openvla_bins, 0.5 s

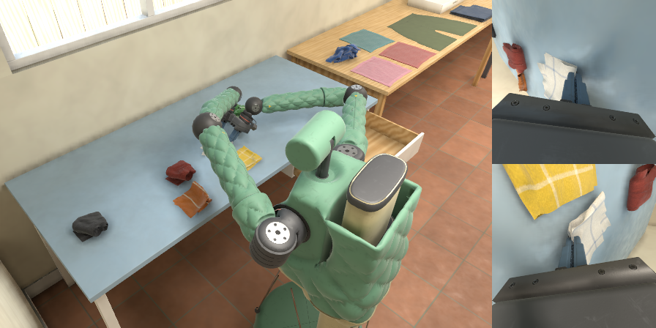R -77 -113 1962, -56 80 22, -55 -16 -82, 2. L -142 -156 2013, -37 92 7, 55 16 82, 2. Base. Camera 2031, -1 -75 -66

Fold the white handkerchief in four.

128 128 128 128 128 128 0 130 121 127 128 128 127 46 128 128 128
